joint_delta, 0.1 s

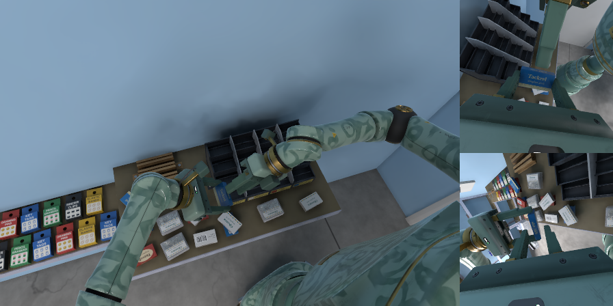R joints 62 19 -73 110 -142 70 79, 398 103 191, 17 69 -71, -19 -68 -71, 32. L joints 66 54 -75 103 135 -75 -48, 409 142 166, -16 -69 -70, -97 24 -2, 63. Torso joints 446. Base. Camera 183 276 869, 40 -28 -87, -53 -85 3

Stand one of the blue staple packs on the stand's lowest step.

R498496497495493496500500 L500500500500500500500497 B500500500
